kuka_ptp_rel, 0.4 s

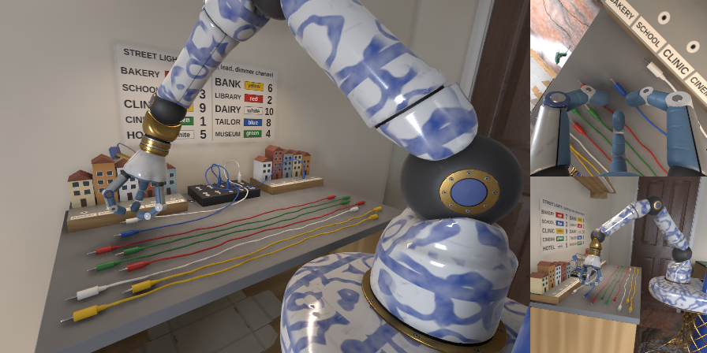R joints -31 38 -9 91 34 45 78, 535 300 50, 5 35 -94, 24 -91 -33, 26, tips 0 -23 133, 17 10 132, -17 10 132. Torso joints 493. Base. Camera -44 341 279, 80 -55 -25, -56 -83 4

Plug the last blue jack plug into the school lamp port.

PTP_REL {A1 -2.46, A2 1.31, A3 -3.98, A4 -1.93, A5 -0.32, A6 4.03, A7 13.21}
GRIP(27.8)
